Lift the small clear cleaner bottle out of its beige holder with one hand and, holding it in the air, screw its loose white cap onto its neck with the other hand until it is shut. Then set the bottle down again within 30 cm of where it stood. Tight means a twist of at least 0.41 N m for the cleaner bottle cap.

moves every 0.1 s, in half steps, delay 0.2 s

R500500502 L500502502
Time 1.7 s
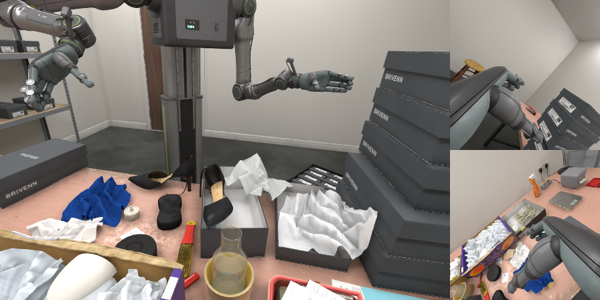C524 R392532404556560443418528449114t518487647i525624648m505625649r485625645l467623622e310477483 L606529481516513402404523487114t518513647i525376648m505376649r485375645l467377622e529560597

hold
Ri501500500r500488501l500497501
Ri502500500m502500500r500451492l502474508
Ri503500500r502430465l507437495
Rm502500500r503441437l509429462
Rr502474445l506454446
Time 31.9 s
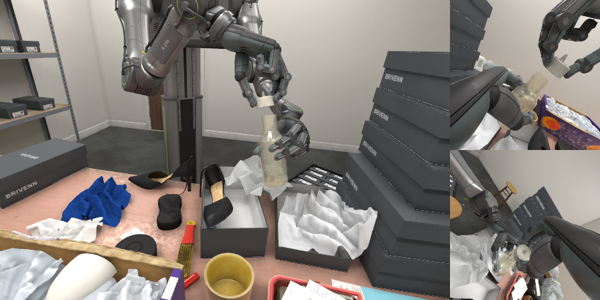C524 R522527385522594474597481515031t518530648i529580649m507580649r488551567l474550561e434526439 L525556375430536439449534579043t518474647i529416649m507409648r488449566l474450560e536523507

hold
hold
R501506506494500499500
R503512508486502496500
R505520513480502496500
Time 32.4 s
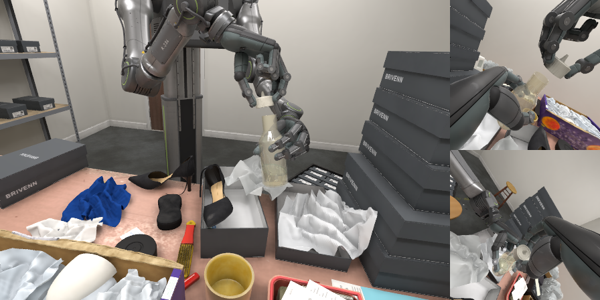C524 R521527385522594474597481515031t518530648i529579649m508580649r488551567l474550561e433526439 L525556375430536439449534579043t518474647i529416649m507409648r488449566l474450560e536523507

R507520513475502493500
R507522513477502493500
R505520509476502495500
R503516506482492502500
R504510502487482509500
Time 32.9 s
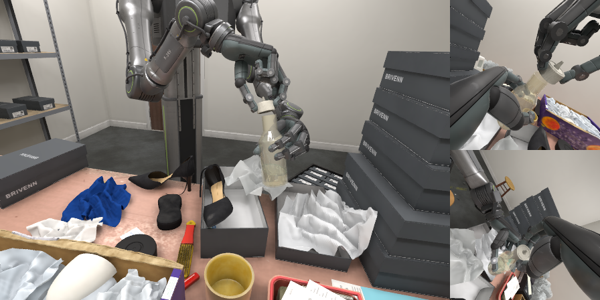C524 R522531386525588460597480517031t518530648i529579649m508580649r488551567l474550561e433532446 L525556375430536439449534579043t518474647i529416649m507409648r488449566l474450560e536523507

R502506500491472513500
R502504498492470515500
R502502498490470515500
R502500498490470515500
R502500498490470517500 L500498504
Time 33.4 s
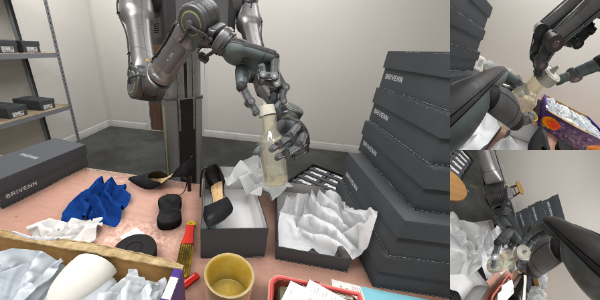C524 R523533386526586456594489533031t518530648i529579649m508580649r488551567l474550561e434532446 L525556375430536439449534579043t518474647i529416649m507409648r488449566l474450560e536523507

R502500496492470517500
R502502496498472518500
R502502496504474521500
R502502496510476521500
R504500496512478521500 Lt504461487i497519495
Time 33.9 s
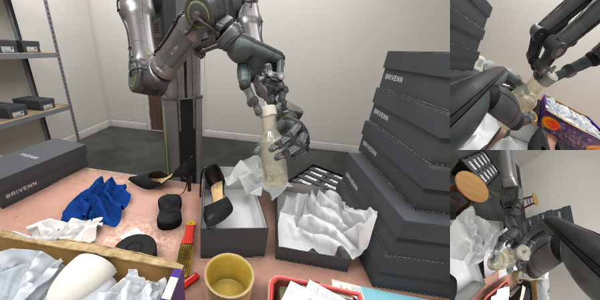C524 R524533385525587457585502553031t518530648i529579649m508580649r488551567l474550561e438526441 L525556375430536439449534579043t518474647i529416649m507409648r488449566l474450560e536522507

R504502496514480520500
R504502498514484518500
R502502500511490513500
Rt505539485i496478493
hold
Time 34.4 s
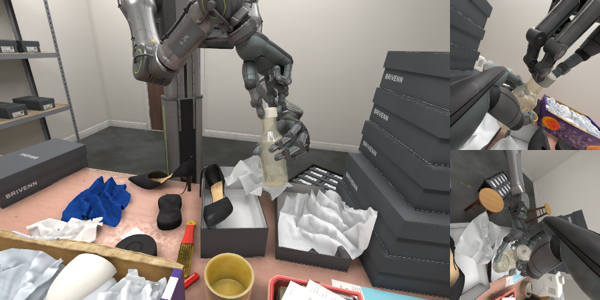C524 R524534384518593468575508565031t518530648i529579649m508580649r488551567l474550561e445516434 L525556375430536439449534579043t518474647i529416649m507409648r488449566l474450560e535523507

R498500504
R498500504500500500500
hold
R500506500
R502510498
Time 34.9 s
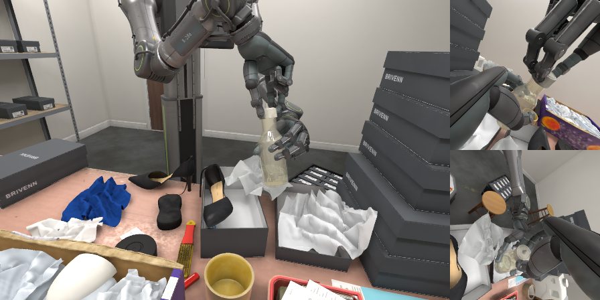C524 R524534384516594470574508566031t518530648i529580649m508580649r488551567l474550561e447514433 L525556375430536439449534579043t518474647i529416649m507410648r488449566l474450560e535523507

R502514498
R502512500
R500510500
R500506502500506498500
R500504502505538489500
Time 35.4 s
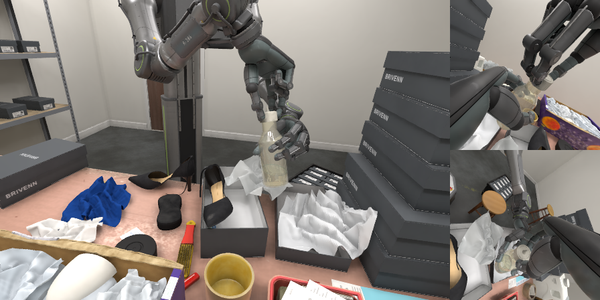C524 R525536383516594470574508566031t518530648i529580649m508580649r488551567l474550561e447514433 L525556375430536439449534579043t518474647i529416649m507410648r488449566l474450560e535523507

R500502502513574477500
R498502502518600468500
R498502502518610464500
R500502502518614464500
R500504502518614464500
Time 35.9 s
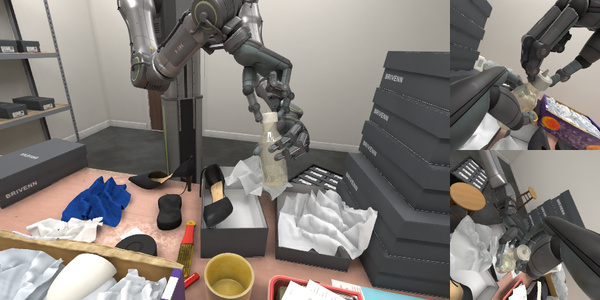C524 R525536383516594471595494531031t518530648i529580649m508580649r488551567l474550561e442522438 L525556375430536439449534579043t518474647i529416649m507409648r488449566l474450560e536522507

R500502502518614464500
R500502502516612464500t505539485i496477492
R500502502516610466500
R500502502514608467500
R500502502515606470500
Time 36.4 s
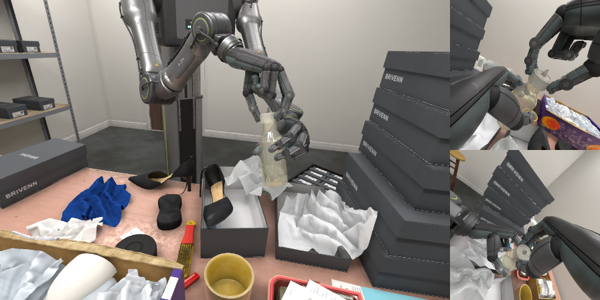C524 R525536383517594472582471451031t518530648i529580649m508580649r488551567l474550561e441537455 L525556375430536439449534579043t518474647i529416649m507409648r488449566l474450560e536522507

R500502502515606470500
R500502502515606470500
R500502502515608470500
R500502502515608470500
R500502502515606470500
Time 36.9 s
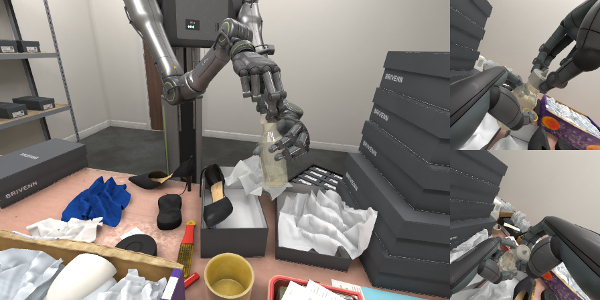C524 R525536383517594471516469406031t519530648i529580649m508579648r488551567l474550561e457540473 L525556375430536439449534579043t518474647i529416649m507410648r488449566l474450560e536522507

R500502502515598471500t503528491i497484495m500488495
R498500502510568481500t501509498i499495499m500496499
Rt500499500i500501500m500501500
R498500502502512498500
Rt500501500i500501500m500501500
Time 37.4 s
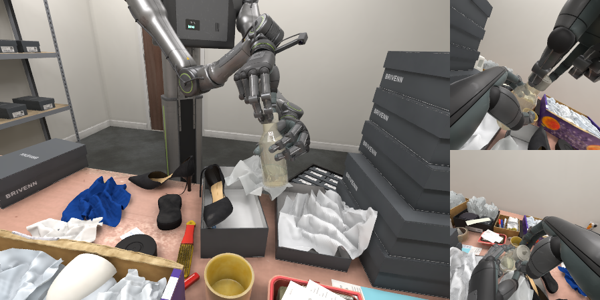C524 R525536383517594470449482416033t519528648i528580649m508579649r488551567l474550561e471531474 L525556375430536439449534579043t518474647i529416649m507410648r488449566l474450560e536522507

Rt500501500i500501500m500501500
Rt501498500i500503500m500504500 Lt505460487i497520495
Rt500496500i500506500m500506500r500498503l500499502
Rr500499505l501498506
Rt499498500i500502500r500499504l500499505
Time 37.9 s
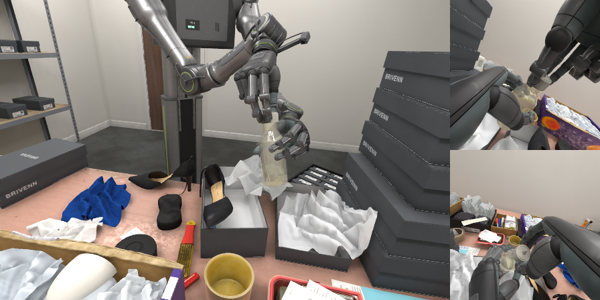C524 R525536383516594470447483417040t519526648i529583649m508583649r488551567l474550561e472530473 L525556375430536439449534579043t519474647i528416649m507410648r488449566l474450560e536522507

R500500502498492504500i500501500m500502500r500499507l500499503
R500500502493462511500t500499500i500502500m500502500l501498504 Lt502460487m500521494
R500502504487430523500r500499506
R498502504485408529500r500500503l501499503
R498500504482398532500r500500502l500500502
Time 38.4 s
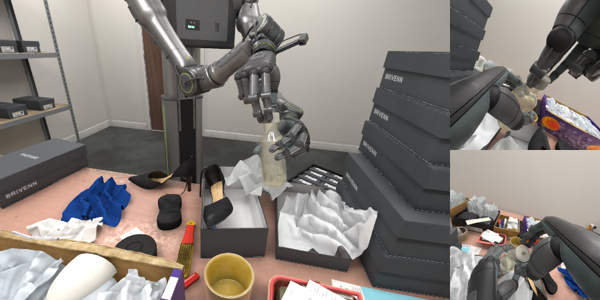C524 R525536383516594470457480412048t518523648i529588649m508588649r488548576l474546568e472531473 L525556375430536439449534579043t520474647i528416649m507410648r488449566l474450560e536522507

R498500502480396532500
R498500502480394532500
R496500502481394530500
R496500502483394530500
R496500502483394530500
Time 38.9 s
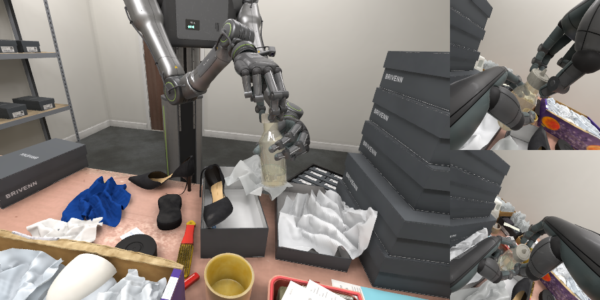C524 R525537383515594470533467412049t518522648i529589649m508589649r488548579l474546571e458540473 L525556375430536439449534579043t519474647i528416649m507410648r488449566l474450560e536522507

R500498502483394530500 Lt501460487
R500498502485392530500
R500498502484388532500
R498498502484386534500
R498498502482384534500
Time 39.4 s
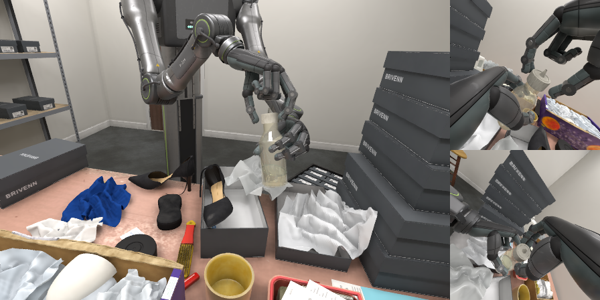C524 R525537383515594469591475467049t518522648i529589649m508589649r488548579l474546571e442538457 L525556375430536439449534579043t518474647i528417649m507409648r488449566l474450560e536522507

R498498502484386534500
R500498502484386534500
R500496502487396531500
R500496504492430521500
R500496504497464510500
